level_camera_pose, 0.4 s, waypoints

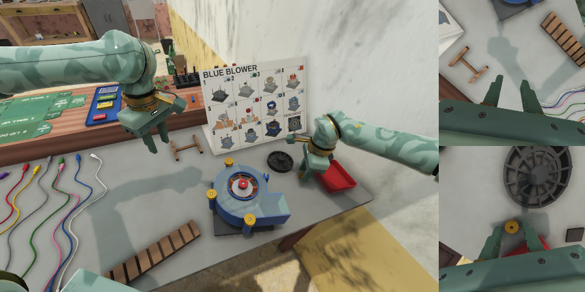R 296 496 348, 0 100 0, 20 0 98, 39. L -160 320 319, 0 100 0, -50 0 -86, 34. Base. Head 15 46. Camera 525, 0 72 70, 100 0 0
R574624337500600500520500598039 L460580330500600500450500414034 B500500500 E500500

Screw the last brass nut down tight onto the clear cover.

R574628337500600500521500598039
